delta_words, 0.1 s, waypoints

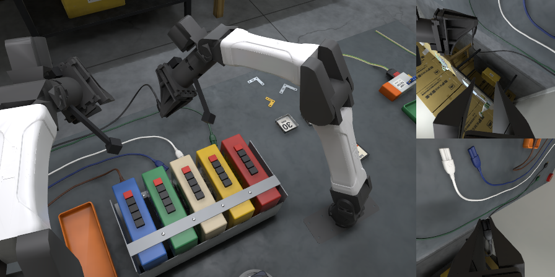R -77 661 505, -66 74 -14, -57 -62 -54, 15. L -198 548 439, 15 65 74, -78 54 -32, 36. Camera 767, 4 84 55, 100 -5 0

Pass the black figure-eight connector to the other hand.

R left 10 up 12 away 1 tipaway 1 ccw 3 tipleft 7 close 5 L right 8 up 4 away 21 tipaway 6 cw 3 tipright 3
